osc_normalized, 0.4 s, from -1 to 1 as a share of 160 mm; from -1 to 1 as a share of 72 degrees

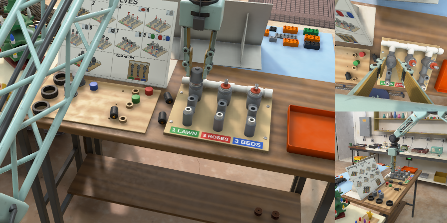R 790 -534 929, 0 0 -100, -43 -90 0, 38. Base. Camera -273 -190 1662, 75 -18 -63, -21 -98 3

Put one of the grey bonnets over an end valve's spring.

[-0.003, 0.000, -0.059, 0.000, 0.000, 0.000, 0.61, 0.000, 0.000, 0.000]
